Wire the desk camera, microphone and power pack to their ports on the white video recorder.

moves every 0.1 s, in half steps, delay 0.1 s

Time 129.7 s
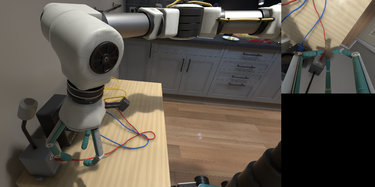C534 R468585305477597501490499401040t500473700i523513700m478513700e535515377

R611446492
R603450492
R585460494
R562470493
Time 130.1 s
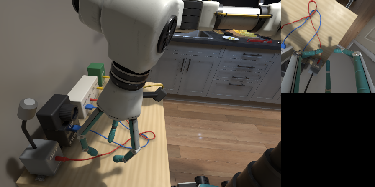C534 R486577304477597501490499401045t500471700i525514700m476514700e536512385

R538480495
R521488495
hold
hold
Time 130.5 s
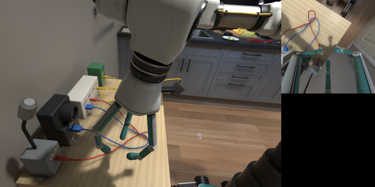C534 R492573304478597502490499401045t500471700i525514700m476514700e536510387

hold
hold
hold
hold
